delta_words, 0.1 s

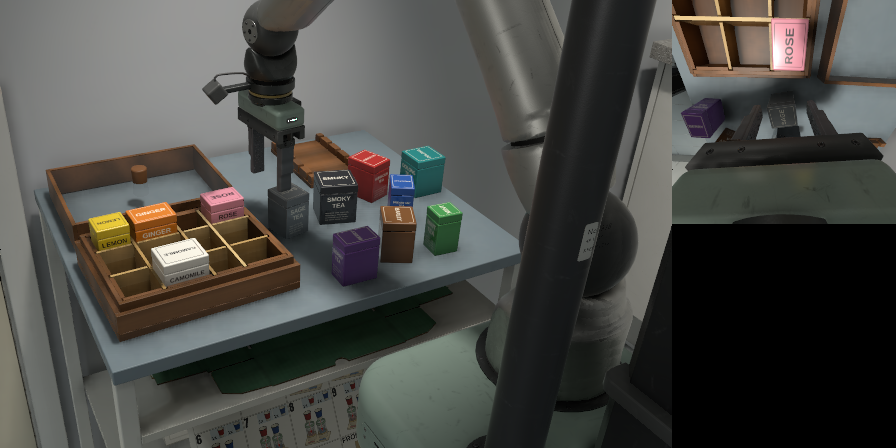R -79 514 1033, 0 100 0, -60 0 80, 64. Base. Camera 620, 2 50 87, 100 -4 0

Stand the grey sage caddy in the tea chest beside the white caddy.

R right 20 down 6 away 12 ccw 2 B500500500
